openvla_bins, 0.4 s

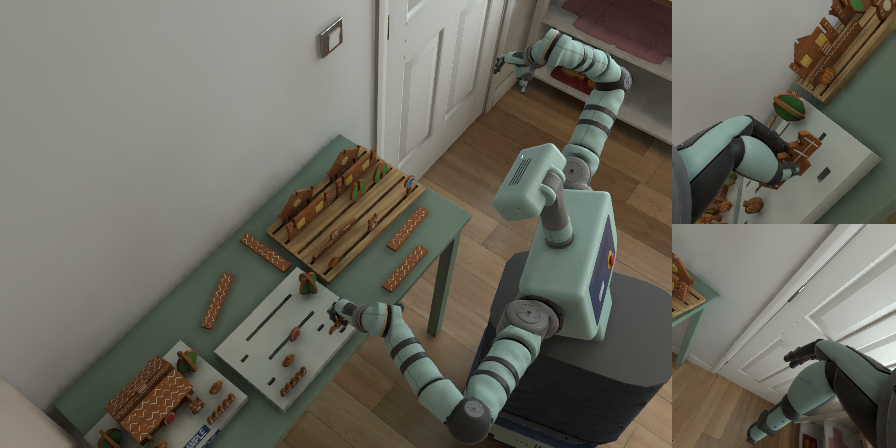R 472 -392 1865, 4 55 83, -59 -66 46, 81, tips 13 -10 103, 18 89 104, 3 90 105. L 12 241 1720, -19 51 84, 76 62 -20, 4, tips 12 -31 104, 17 -47 106, 3 -47 106. Base. Camera 1647, -4 -55 -83

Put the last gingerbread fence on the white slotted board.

128 128 128 128 128 128 255 128 128 128 128 128 128 128 128 128 128 135 136 128 128 128 0 128 128 128 128 128 128 128 128 128 128 128 128
